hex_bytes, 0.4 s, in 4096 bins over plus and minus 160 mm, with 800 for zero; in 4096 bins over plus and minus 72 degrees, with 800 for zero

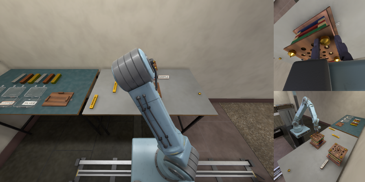R 64 552 458, 0 100 -1, -96 0 29, 37. Base. Camera 713, 0 75 66, 100 0 0

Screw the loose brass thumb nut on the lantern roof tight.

7B97EE7F18047FF5A87D6800800800
